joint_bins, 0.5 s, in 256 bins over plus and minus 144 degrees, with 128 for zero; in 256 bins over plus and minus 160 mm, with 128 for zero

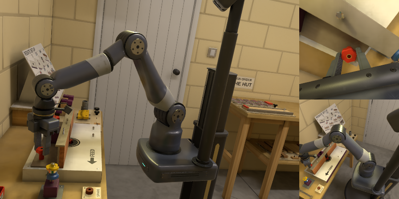R joints -16 46 67 0 67 -24, 578 146 86, 0 0 -100, -63 77 0, 35. Torso joints 485. Base. Camera 540 1042 542, -33 -91 -26, -94 30 15

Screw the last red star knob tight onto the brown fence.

128 128 128 128 128 181 60 128 128 128 128
